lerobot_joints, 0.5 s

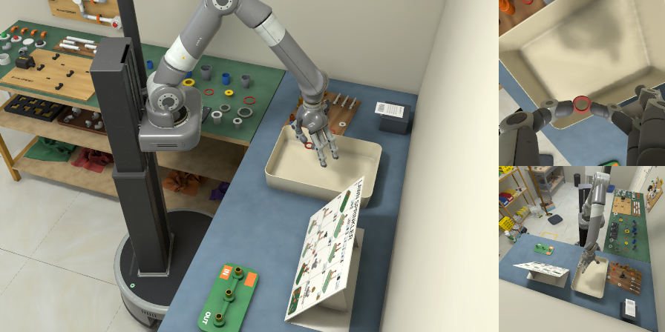R joints -14 27 -20 113 1 46 23, 559 -34 174, 3 -2 -100, 65 -76 3, 26, tips 0 -26 158, 30 100 173, 0 23 160, -30 100 174. Torso joints 828. Base. Camera 337 -1371 1413, 0 70 -71, 100 -1 0
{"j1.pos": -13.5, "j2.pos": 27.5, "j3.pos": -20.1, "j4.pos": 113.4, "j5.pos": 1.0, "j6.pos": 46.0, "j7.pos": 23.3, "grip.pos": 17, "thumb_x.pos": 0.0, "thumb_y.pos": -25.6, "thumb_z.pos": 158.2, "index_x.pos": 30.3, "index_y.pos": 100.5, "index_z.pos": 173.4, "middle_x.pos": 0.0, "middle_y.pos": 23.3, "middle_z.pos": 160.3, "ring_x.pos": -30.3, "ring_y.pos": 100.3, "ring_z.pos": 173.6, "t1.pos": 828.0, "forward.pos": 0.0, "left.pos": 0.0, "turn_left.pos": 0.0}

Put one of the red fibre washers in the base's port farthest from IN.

{"j1.pos": 1.8, "j2.pos": 22.8, "j3.pos": -21.6, "j4.pos": 120.3, "j5.pos": 1.7, "j6.pos": 43.0, "j7.pos": 5.4, "grip.pos": 7, "thumb_x.pos": 0.0, "thumb_y.pos": -23.7, "thumb_z.pos": 157.0, "index_x.pos": 30.3, "index_y.pos": 100.2, "index_z.pos": 173.6, "middle_x.pos": 0.0, "middle_y.pos": 18.0, "middle_z.pos": 158.1, "ring_x.pos": -30.3, "ring_y.pos": 100.4, "ring_z.pos": 173.6, "t1.pos": 828.0, "forward.pos": 0.0, "left.pos": 0.0, "turn_left.pos": 0.0}
